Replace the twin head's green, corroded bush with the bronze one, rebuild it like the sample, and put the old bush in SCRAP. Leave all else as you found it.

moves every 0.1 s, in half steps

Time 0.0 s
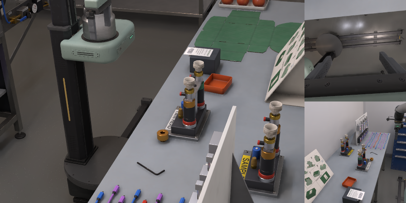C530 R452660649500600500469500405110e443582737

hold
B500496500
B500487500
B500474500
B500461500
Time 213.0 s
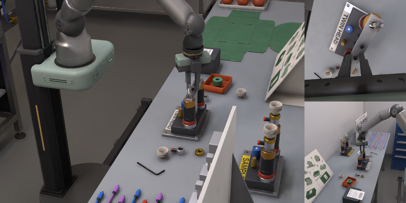C530 R529708631500600500595500530018e465599670

R500500500500450500482
R501500502500476500500
hold
R500500500
R500500500500510500500
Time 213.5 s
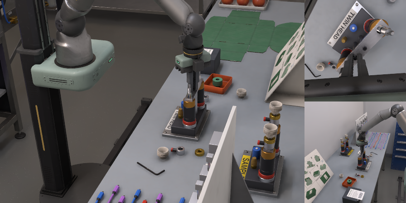C530 R529708631500600500590500544008e463600669

R500500500500550500500
R500500500500594500500
R500500500500612500500
R500500500500616500500
R500500500500618500500
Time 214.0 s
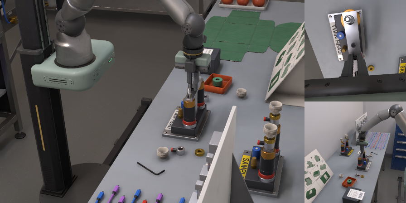C530 R529708631500600500589500455008e467599674

R500500500500618500500
R500500500498616501500e524502534
R500500500498616501500
R500500500500616500500
R500500500500616500500
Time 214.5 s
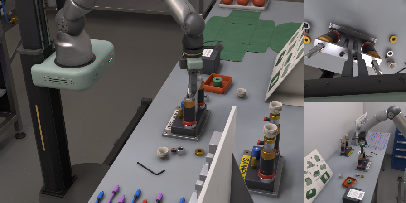C530 R529708631500600500500500400008e473600682

R500500500500616500500
R498500501500618500500
R498502501500616500500e524512534
R498502501500616500500
R498502501500616500500
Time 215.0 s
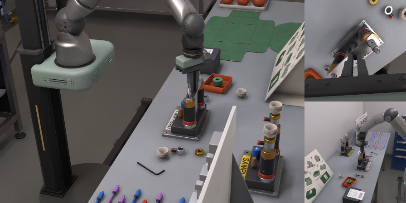C530 R529708631500600500410500456008e479603690

R498502501500618500500
R498502501501618502500
R500502500501616502500
R500502500500616500500
R500502500498616501500e529524533
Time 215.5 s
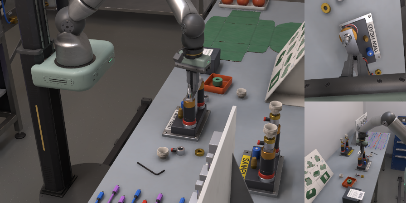C530 R529708631500600500421500561008e485607698

R500502500498616501500
R500502500500616500500
R500502500500616500500
R500502500500612500500e525530529
R500502500500584500500
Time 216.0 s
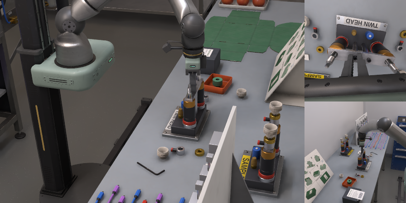C530 R529708631500600500515500599008e492614706

R500502500498550501510
R500502500498522501500
R500502500500506500500
hold
R500500500500500500500
hold
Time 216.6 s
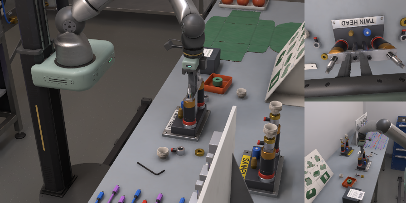C530 R529708631500600500530500595018e493616707

hold
R500500500500450500500
R500500500500400500500
R499498498500384500500
R500498500500384500500e477476475
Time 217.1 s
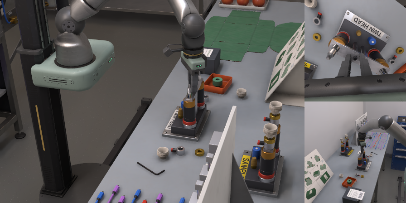C530 R529708631500600500462500592018e490612703

R500500500500384500500
R500500500500384500500
R500500500500382500500
R500500500500384500500
R500500500501384502500
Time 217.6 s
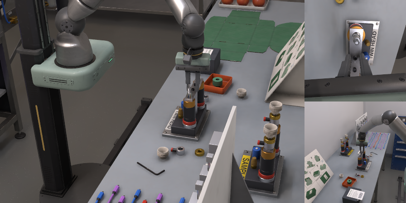C530 R529709631500600500400500507018e483605695

R500498500501384502500e481486472
R500500500500384500500
R500500500500382500500
R499500498500382500500
R500500500502384499500
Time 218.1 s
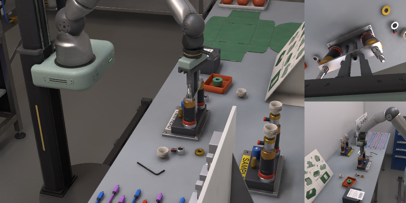C530 R529708631500600500450500413018e476601687

R498500501501384502500
R500500500500384500500e484496477
R503498500500384500500
R500498500500384500500
R499500498500384500500
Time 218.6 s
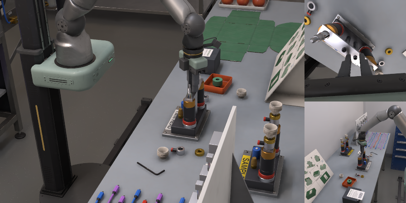C530 R529708631500600500555500417018e471600680

R500502500500382500500
R501500502500382500500
R500500500500384500500
R500500500500384500500
R500500500500390500500
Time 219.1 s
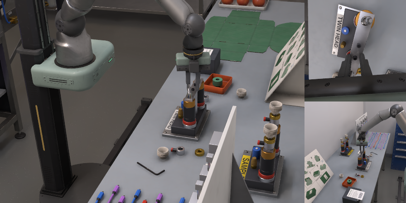C530 R529708631500600500599500512018e465599671

R500500500500418500500
R498500501500450500481
R500500500500476500500e500500500
hold
hold
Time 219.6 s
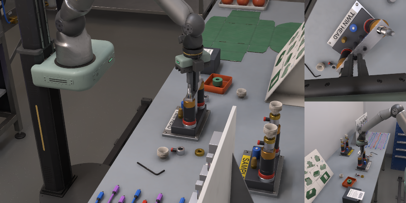C530 R529708631500600500589500545009e463600669

R500500500500510500500
R500500500500550500500
R500500500500594500500
R500500500500614500500
R499500498500616500500
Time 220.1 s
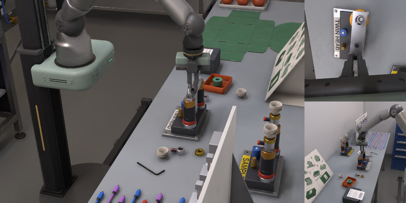C530 R529708631500600500597500476009e466599673

R499500498500616500500
R499500498500616500500
R499500498500618500500
R499500498500618500500e524504534
R499500498498616501500
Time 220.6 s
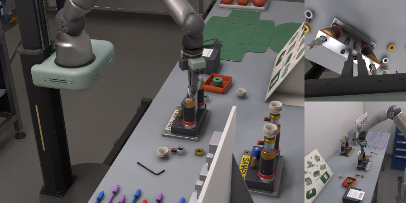C530 R529708631500600500522500402009e472600680

R497500500500616503500
R497500500500618500500
R498500501500618500500
R498502501501616502500
R498502501501616502500
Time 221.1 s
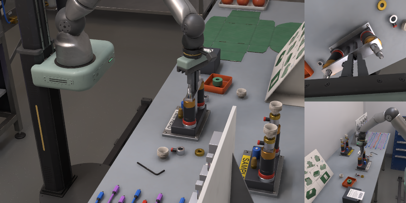C530 R529708631500600500422500437009e477602688

R498502501500616500500
R498502501500616500500e527516535
R498502501500616500500
R498502501500618503500
R498502501501616502500
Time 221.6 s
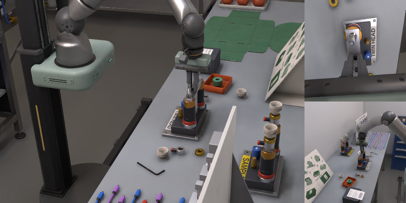C530 R529708631500600500409500542009e484606697

R500502500500616500500
R500502500500616500500
R500502500500618500500e528530532
R500502500498618501500
R500502500498610501500
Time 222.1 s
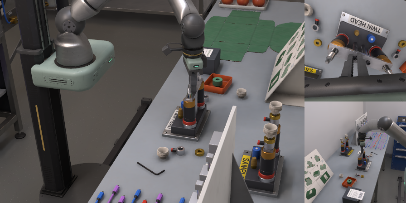C530 R529708631500600500497500600009e491613705

R500502500500582500500
R500502500500550500510
R500502500500524500500
hold
R500500500
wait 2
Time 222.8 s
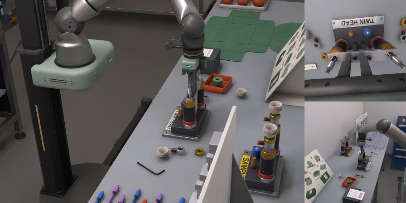C530 R529709631500600500531500595019e493616707

R500500500500450500500
R500500500500400500500
R499498498500384500500e479474476
R500500500500384500500
R501500502500384500500
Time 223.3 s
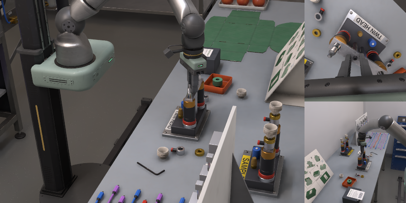C530 R529709631500600500452500588019e489611702

R500498500500384500500
R500500500500384500500
R500500500500382500500
R500500500500382500500
R500500500500384500500e482486474
